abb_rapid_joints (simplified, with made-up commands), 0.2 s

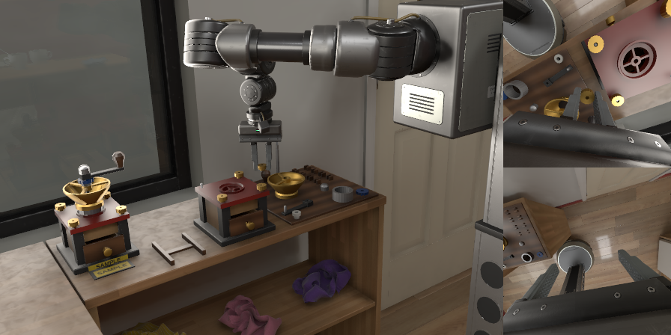R joints 130 40 -115 119 -77 27 166, 454 -282 368, 0 0 -100, 0 -100 0, 110. L joints 97 52 -113 118 -73 -4 117, 440 345 152, 0 -1 -100, 62 79 0, 24. Torso joints 802. Base. Camera -781 1090 674, 81 -47 -35, -52 -85 -5
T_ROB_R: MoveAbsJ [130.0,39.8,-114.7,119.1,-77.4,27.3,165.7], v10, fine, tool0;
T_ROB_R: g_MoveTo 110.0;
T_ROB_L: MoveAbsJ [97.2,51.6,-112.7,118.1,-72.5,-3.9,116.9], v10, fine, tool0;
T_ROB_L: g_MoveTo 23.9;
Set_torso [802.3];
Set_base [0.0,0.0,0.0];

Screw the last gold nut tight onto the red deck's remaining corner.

T_ROB_R: MoveAbsJ [129.8,39.8,-114.7,119.2,-77.3,27.1,165.8], v10, fine, tool0;
T_ROB_L: MoveAbsJ [101.9,55.2,-116.1,113.5,-72.2,-0.5,125.9], v300, fine, tool0;
T_ROB_L: g_MoveTo 0.0;
Set_torso [803.6];
